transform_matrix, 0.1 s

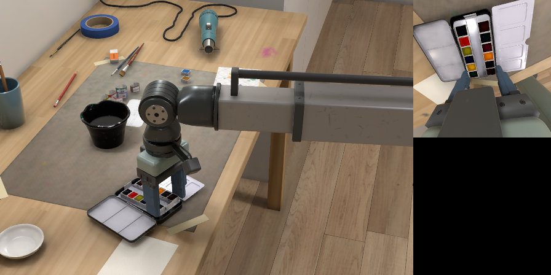R 726 -451 787, 0 1 -100, -93 -37 0, 61. Camera 1116 471 1634, -38 -73 -58, -88 47 -1
matrix: 0.367 -0.930 -0.002 0.726 -0.930 -0.367 0.006 -0.451 -0.006 -0.001 -1.000 0.787; gripper: 0.061

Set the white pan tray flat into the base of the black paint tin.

matrix: 0.367 -0.930 -0.001 0.726 -0.930 -0.367 0.005 -0.451 -0.005 -0.001 -1.000 0.781; gripper: 0.059
